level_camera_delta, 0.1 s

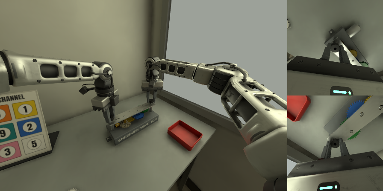R 44 287 483, 0 100 0, -99 0 -13, 25. L -149 289 334, -1 100 -1, 27 1 96, 25. Base. Camera 413, 0 47 88, 100 0 0

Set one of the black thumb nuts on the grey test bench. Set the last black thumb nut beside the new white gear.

R500499500500449500475 L499499500501448500475 B500500500
